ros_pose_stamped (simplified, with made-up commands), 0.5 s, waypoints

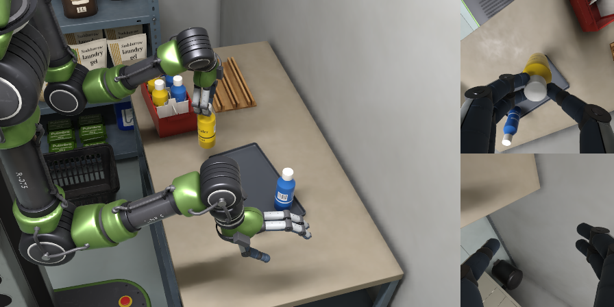R 523 -288 238, 78 -11 -62, 61 -9 78, 100, tips 0 -59 146, 12 58 147, -12 58 147. L 453 174 229, 0 -1 -100, 52 85 -1, 18, tips 0 18 145, 12 -18 146, -12 -17 146. Base. Camera 249 -890 1153, 17 68 -71, 98 -22 3
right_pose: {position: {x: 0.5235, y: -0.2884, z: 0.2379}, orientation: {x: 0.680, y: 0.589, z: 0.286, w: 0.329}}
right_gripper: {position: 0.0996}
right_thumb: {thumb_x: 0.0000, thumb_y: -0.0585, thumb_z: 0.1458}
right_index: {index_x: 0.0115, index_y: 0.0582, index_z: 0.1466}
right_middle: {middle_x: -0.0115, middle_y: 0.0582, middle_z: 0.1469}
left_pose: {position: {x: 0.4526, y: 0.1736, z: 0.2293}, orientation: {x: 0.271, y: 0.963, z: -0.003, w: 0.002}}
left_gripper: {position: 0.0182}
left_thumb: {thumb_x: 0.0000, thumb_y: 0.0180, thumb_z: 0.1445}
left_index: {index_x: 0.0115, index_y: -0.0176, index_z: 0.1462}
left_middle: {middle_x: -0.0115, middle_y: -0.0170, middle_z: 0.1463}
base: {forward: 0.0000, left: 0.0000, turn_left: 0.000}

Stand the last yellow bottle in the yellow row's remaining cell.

right_pose: {position: {x: 0.5236, y: -0.2878, z: 0.2380}, orientation: {x: 0.680, y: 0.589, z: 0.286, w: 0.330}}
right_gripper: {position: 0.1000}
right_thumb: {thumb_x: 0.0000, thumb_y: -0.0588, thumb_z: 0.1458}
right_index: {index_x: 0.0115, index_y: 0.0578, index_z: 0.1475}
right_middle: {middle_x: -0.0115, middle_y: 0.0583, middle_z: 0.1469}
left_pose: {position: {x: 0.3632, y: 0.3504, z: 0.2327}, orientation: {x: 0.201, y: 0.979, z: -0.010, w: -0.006}}
left_gripper: {position: 0.0033}
left_thumb: {thumb_x: 0.0000, thumb_y: 0.0048, thumb_z: 0.1396}
left_index: {index_x: 0.0115, index_y: -0.0067, index_z: 0.1423}
left_middle: {middle_x: -0.0115, middle_y: -0.0047, middle_z: 0.1417}
base: {forward: 0.0002, left: -0.0002, turn_left: 0.000}
